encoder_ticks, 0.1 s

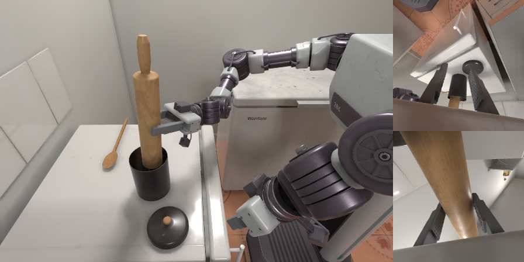R joints 77 23 -104 91 41 -23 69, 697 74 242, 74 62 24, -64 77 0, 55. L joints 131 62 -123 120 -59 15 99, 483 266 152, 25 -32 -91, 78 62 0, 46. Torso joints 676. Camera 586 499 563, -3 -78 -63, -100 3 1
2920,2308,863,3083,2511,1791,2837,55,3536,2749,647,3415,1376,2220,3179,46,676

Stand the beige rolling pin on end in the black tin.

2893,2303,857,3068,2539,1811,2819,45,3536,2750,647,3416,1376,2219,3179,46,677
